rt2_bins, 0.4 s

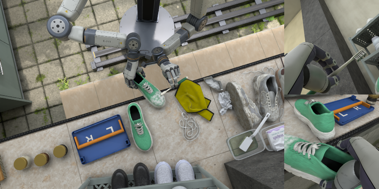R 545 -29 40, 28 42 -86, 83 -55 0, 57, tips 15 13 124, 20 85 126, 4 85 125, -12 83 121, -27 83 109. L 572 142 95, 91 41 -6, -3 -9 -100, 6, tips 16 -34 124, 24 -56 125, 6 -53 123, -10 -43 56, -22 -42 51. Base. Camera 752 -11 1066, -13 0 -99, -5 100 0

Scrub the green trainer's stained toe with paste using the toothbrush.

0 128 128 128 128 128 128 142 128 128 128 128 128 128 128 128 128 128 128 128 128 128 128 132 114 111 172 157 126 255 128 128 128 128 128 128 128 128 128 128 128 128 128 128 128 128 128 128
